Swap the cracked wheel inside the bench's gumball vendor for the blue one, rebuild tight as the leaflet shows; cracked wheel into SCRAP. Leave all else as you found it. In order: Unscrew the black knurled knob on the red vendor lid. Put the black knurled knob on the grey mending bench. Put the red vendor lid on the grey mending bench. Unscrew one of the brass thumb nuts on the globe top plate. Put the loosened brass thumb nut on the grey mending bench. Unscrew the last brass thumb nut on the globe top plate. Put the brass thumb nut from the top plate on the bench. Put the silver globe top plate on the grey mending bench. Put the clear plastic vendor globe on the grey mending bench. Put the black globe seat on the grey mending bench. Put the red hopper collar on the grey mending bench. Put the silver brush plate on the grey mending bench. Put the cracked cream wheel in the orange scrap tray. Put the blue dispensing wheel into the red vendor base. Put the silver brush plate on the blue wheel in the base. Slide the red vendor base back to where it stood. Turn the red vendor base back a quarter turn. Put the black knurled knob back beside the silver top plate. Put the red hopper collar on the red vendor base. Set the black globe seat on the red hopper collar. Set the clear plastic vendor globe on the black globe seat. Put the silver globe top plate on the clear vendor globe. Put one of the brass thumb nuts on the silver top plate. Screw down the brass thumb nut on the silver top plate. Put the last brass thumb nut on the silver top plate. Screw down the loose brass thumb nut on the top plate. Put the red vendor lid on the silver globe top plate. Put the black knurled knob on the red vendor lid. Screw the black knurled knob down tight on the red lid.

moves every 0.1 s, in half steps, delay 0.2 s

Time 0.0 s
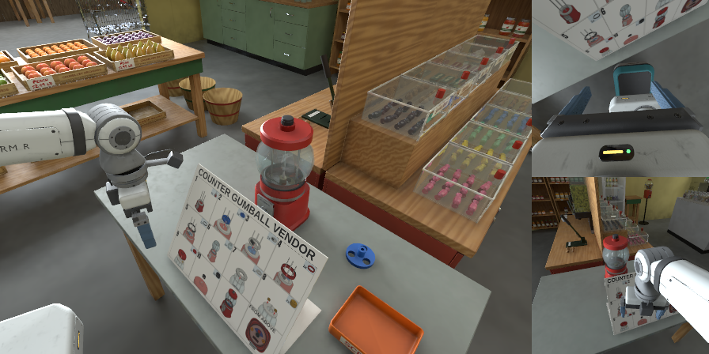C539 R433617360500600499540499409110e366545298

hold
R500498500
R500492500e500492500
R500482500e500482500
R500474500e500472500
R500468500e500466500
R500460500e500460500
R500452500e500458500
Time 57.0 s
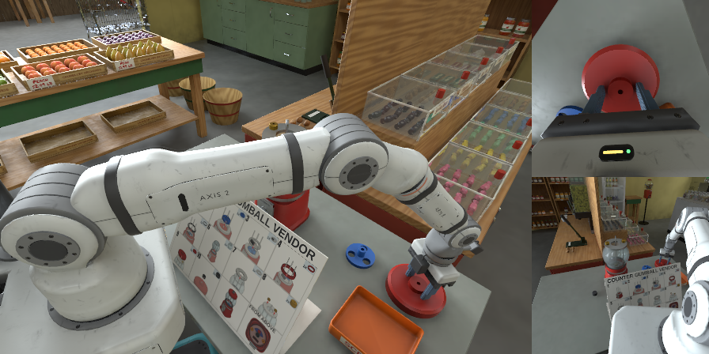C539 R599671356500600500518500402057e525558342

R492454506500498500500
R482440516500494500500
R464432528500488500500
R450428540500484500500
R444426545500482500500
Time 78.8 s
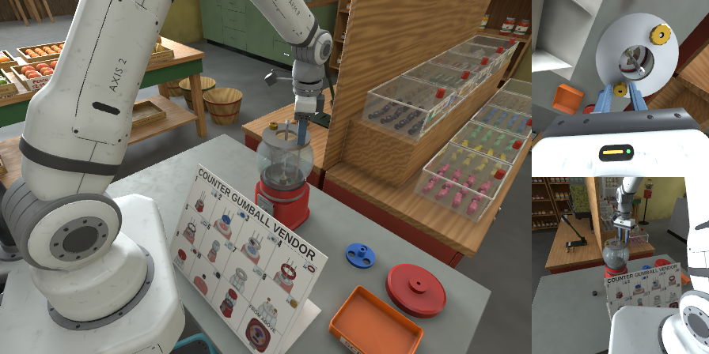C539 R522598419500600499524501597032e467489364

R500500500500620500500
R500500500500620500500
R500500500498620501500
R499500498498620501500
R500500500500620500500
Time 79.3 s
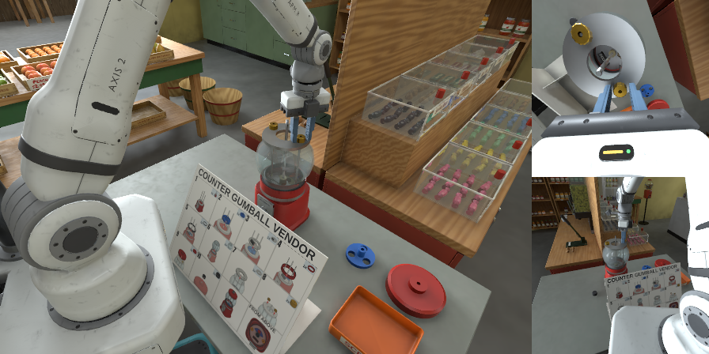C539 R522598419500600500598500521032e467489364

R500498500500620500500
R500498500498620501500
R500500500498620501500
R500500500500620500500
R499500498500620500500
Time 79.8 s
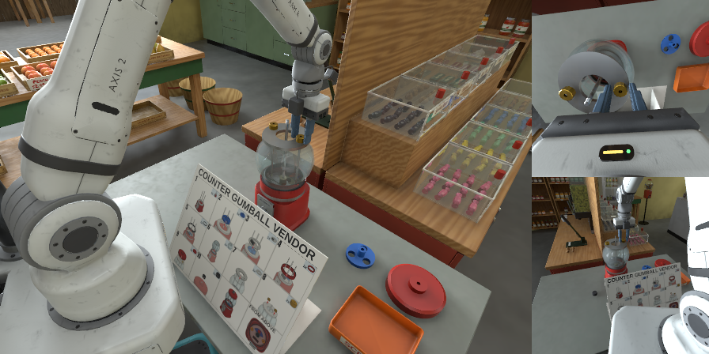C539 R522598419500600499561500421032e467489364

R499500498500620500500
R500500500500620500500
R500500500500620500500
R500500500500620500500
R500500500500620500500
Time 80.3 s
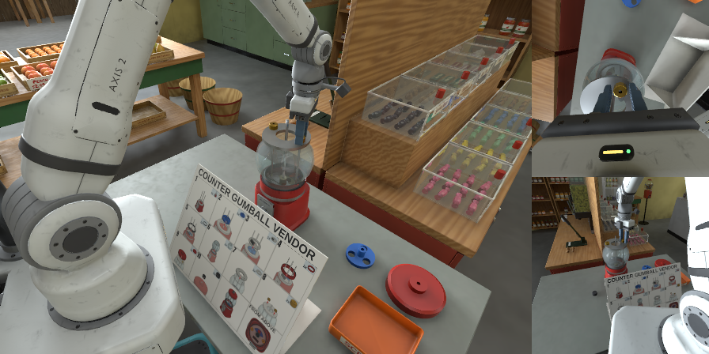C539 R522598419500600500455500411032e467489364

R500498500500620500500
R498498501498620501500
R500500500498620501500
R500500500500620500500
R500500500500594500469
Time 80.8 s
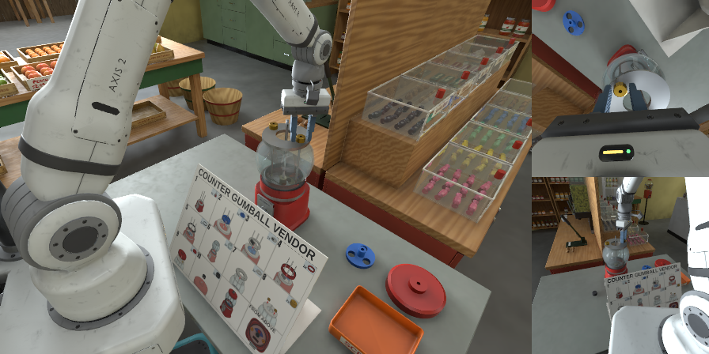C539 R521598419499600500400499502032e467489364

R499500498500546500500
R500500500
hold
R500500500500472500500
R500500500500424500500
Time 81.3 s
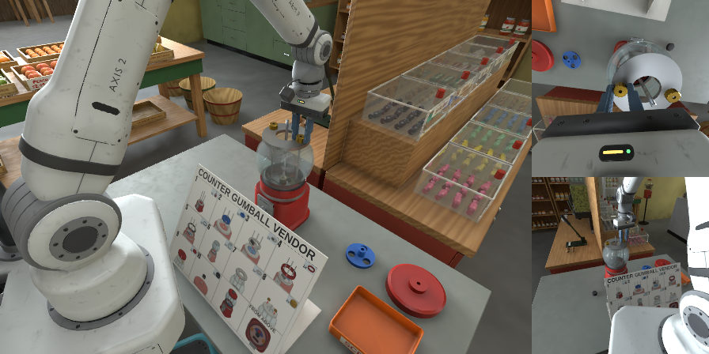C539 R521598419500600500415500553024e467489364

R500500500502392499500
R500500500502382499500
R500500500502380499500
R500500500500380500500
R500500500502380499500
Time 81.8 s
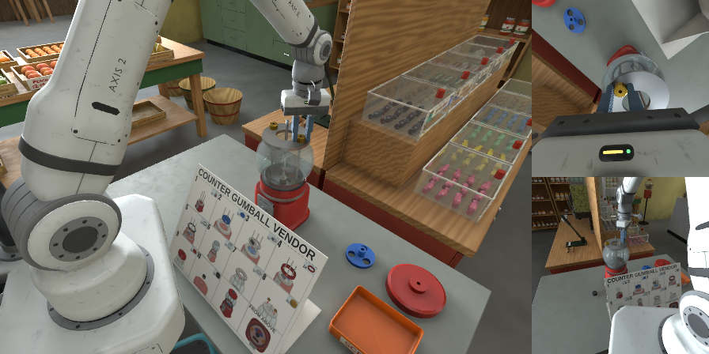C539 R521598419500600500403500475024e467489364

R500500500502380499500
R500500500502380499500
R500500500502380499500
R500498500500380500500
R500498500502380499500
